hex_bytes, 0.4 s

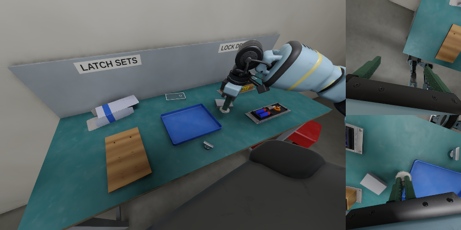R 231 332 376, 0 100 0, -62 0 -78, 9. L -424 154 0, 0 100 0, 89 0 46, 110. Base. Head -28 46. Camera 428, 0 72 70, 100 0 0

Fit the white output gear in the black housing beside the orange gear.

B5838E80F7E27F5AA8F28800800800800800800000800800800800800
